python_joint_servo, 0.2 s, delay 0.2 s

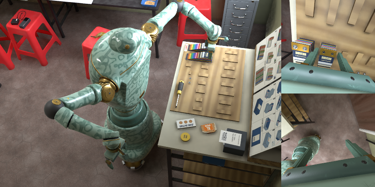R joints 36 126 -32 124 141 -84 36, 317 -474 228, 0 0 -100, 0 -100 0, 110. L joints 85 89 -88 106 114 -92 -119, 398 497 70, 0 -1 -100, 29 -96 0, 62. Torso joints 257. Base. Camera 871 -901 1701, -36 45 -82, 85 51 -9
right.servo_j([0.624, 2.199, -0.565, 2.161, 2.454, -1.460, 0.623])
right.gripper.move(0.110)
left.servo_j([1.483, 1.554, -1.529, 1.845, 1.983, -1.602, -2.077])
left.gripper.move(0.062)
torso.move(0.257)
base.move(0.000, 0.000, 0.000)

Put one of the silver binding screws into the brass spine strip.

left.servo_j([1.498, 1.563, -1.502, 1.912, 2.009, -1.659, -1.996])
